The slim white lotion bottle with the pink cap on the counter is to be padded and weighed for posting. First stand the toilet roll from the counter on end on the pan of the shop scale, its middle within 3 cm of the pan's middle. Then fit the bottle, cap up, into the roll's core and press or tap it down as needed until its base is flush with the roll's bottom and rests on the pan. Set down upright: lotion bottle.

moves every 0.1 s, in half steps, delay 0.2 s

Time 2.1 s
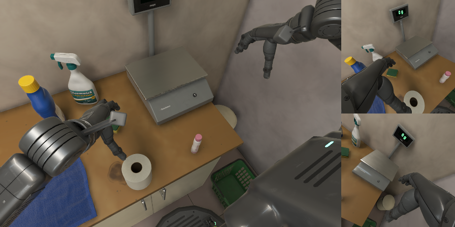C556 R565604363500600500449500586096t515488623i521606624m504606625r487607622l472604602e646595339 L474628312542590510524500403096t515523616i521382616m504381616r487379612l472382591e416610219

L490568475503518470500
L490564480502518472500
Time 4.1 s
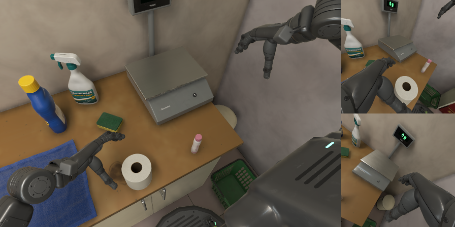C556 R565604363500600500449500586096t515488623i521606624m504606625r487607622l472604602e646595339 L472651305571571501501500400096t515526616i521381616m504381617r487380614l472383593e419622204

L533550500t500498501i500504502m500506503r500503502l500503502
L535554501
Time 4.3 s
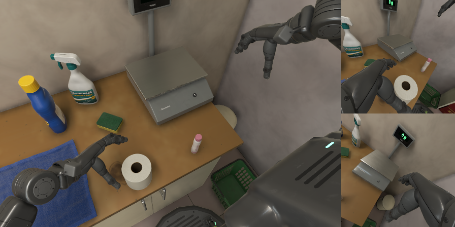C556 R565604363500600500449500586096t515488623i521606624m504606625r487607622l472604602e646595339 L474655305571571501501500400096t515522617i521386620m504384620r487385617l472390598e419623205

L533552500t500497501
L524540500t500497502r500501501
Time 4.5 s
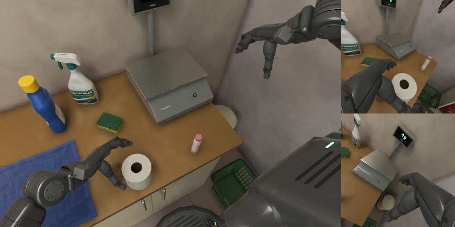C556 R565604363500600500449500586096t515488623i521606624m504606625r487607622l472604602e646595339 L478660305571571501501500400096t515521618i521388621m504388622r488387618l472390598e419625206

L518524500t501500500
L509510500t500495502i500504502m500502501
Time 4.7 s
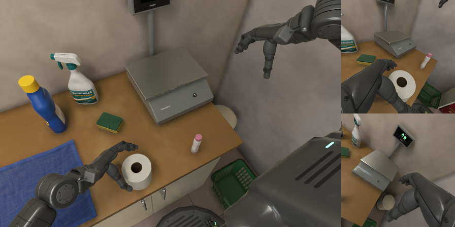C556 R565604363500600500449500586096t515488623i521606624m504606625r487607622l472604602e646595339 L482666305571571501501500400096t515519619i521389621m504389623r488388619l472391599e419627208

Lt500499501i501500500m500499500
Lt500494502i500502501m500501500
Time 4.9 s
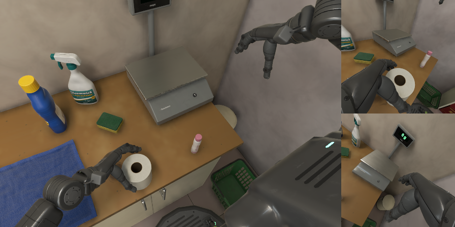C556 R565604363500600500449500586096t515488623i521606624m504606625r487607622l472604602e646595339 L483668305571571501501500400096t515519619i521389621m504389623r488388619l472391599e419628208

Lt500501500i500498499m500499500
Lt500501500
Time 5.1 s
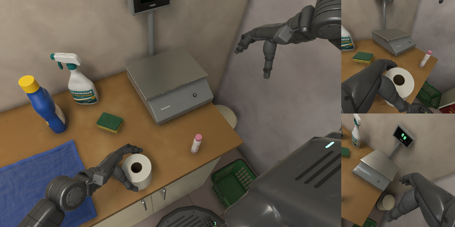C556 R565604363500600500449500586096t515488623i521606624m504606625r487607622l472604602e646595339 L483668305571571501501500400096t515517620i521391622m504390623r488388619l472391599e419628208

Lm500499500
L497500501
hold
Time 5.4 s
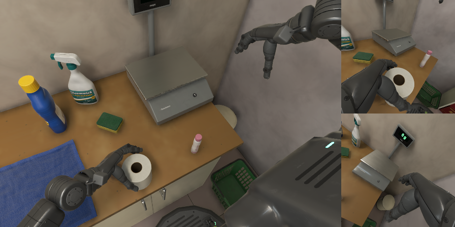C556 R565604363500600500449500586096t515488623i521606624m504606625r487607622l472604602e646595339 L483668305571571501501500400096t515517621i521390622m504389623r488388619l472391599e419628208

hold
Lt500499500m500501500r500501500l500501501
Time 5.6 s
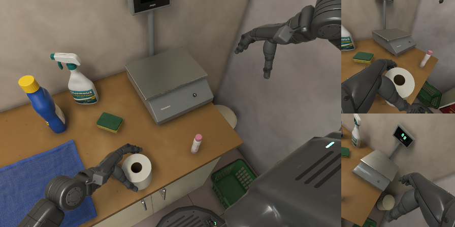C556 R565604363500600500449500586096t515488623i521606624m504606625r487607622l472604602e646595339 L483668305571571501501500400096t515517621i521389621m504389623r488388619l472391599e419628208

Lt500494503i500505503m500506503r500506502l500505504
Lr500505502
Lt500495502i500506503m500505502
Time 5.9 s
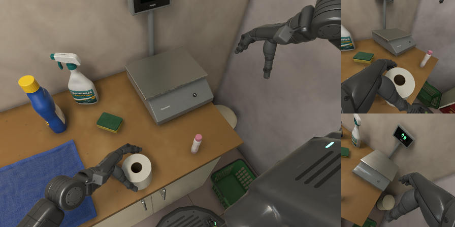C556 R565604363500600500449500586096t515488623i521606624m504606625r487607622l472604602e646595339 L483668305571571501501500400096t515516621i521390622m504391624r488390620l471393600e419628208

Lt500499500i500506502m500505500r500504501l501504502
Lt500501500i500502501r500506500
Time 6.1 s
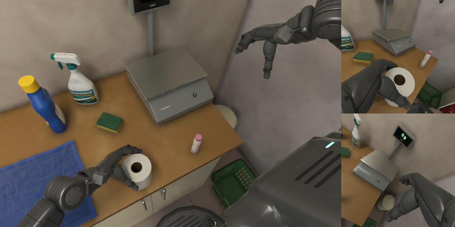C556 R565604363500600500449500586096t515488623i521606624m504606625r487607622l472604602e646595339 L483668305571571501501500400096t515512623i521394624m504395626r488393621l472396602e419628208

Li500498500m500504500
Lt500501500m500505500r500505500l500499500
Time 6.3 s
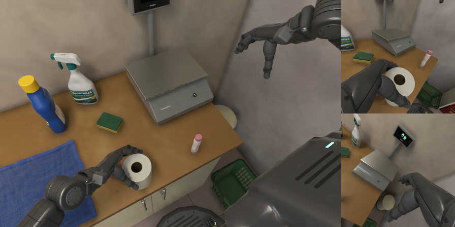C556 R565604363500600500449500586096t515488623i521606624m504606625r487607622l472604602e646595339 L483668305571571501501500400096t515512623i521396625m504398625r488397621l472399604e419628208

Lm500505500r500506500
Li500498499m500505500r500506500
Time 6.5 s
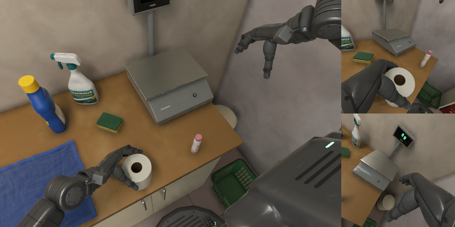C556 R565604363500600500449500586096t515488623i521606624m504606625r487607622l472604602e646595339 L483668305571571501501500400096t515513623i521395624m504400625r488400621l472399604e419628208

Lt500497501m499500500r499500500l500502501
Lt500492503i500502501m500501500r500498500l500504502
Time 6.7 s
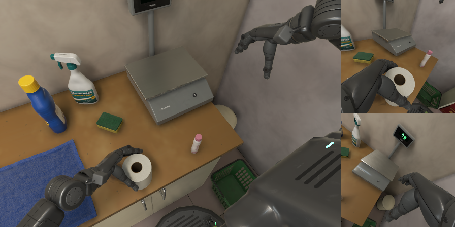C556 R565604363500600500449500586096t515488623i521606624m504606625r487607622l472604602e646595339 L483668305571571501501500400096t515514622i521394624m504403625r488405621l472398603e419628208

Lt500487503i500505501m500501500
Lt500488503i500506502m500504500
Lt500488503m500509500r500504501
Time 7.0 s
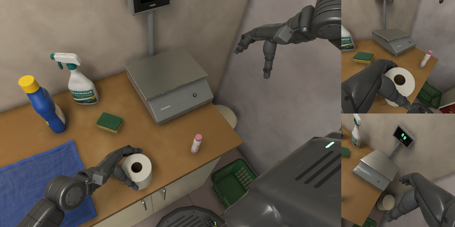C556 R565604363500600500449500586096t515488623i521606624m504606625r487607622l472604602e646595339 L483668305571571501501500400096t515511623i521394624m504401625r487402621l472401605e419628208

Lt499488503i500506502m500512500l500503502
hold
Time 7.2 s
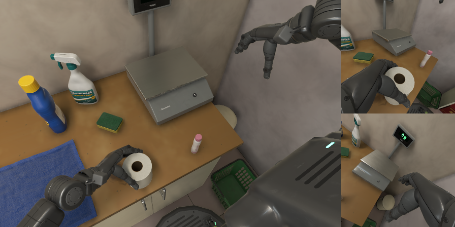C556 R565604363500600500449500586096t515488623i521606624m504606625r487607622l472604602e646595339 L483668305571571501501500400096t515509624i521396624m504400625r488401621l472402605e419628208

hold
hold
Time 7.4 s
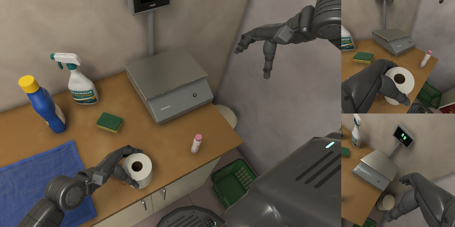C556 R565604363500600500449500586096t515488623i521606624m504606625r487607622l472604602e646595339 L483668305571571501501500400091t516506625i521398625m504402625r487404622l472403606e419628208

L500496500
L500482500498498499500e497486501
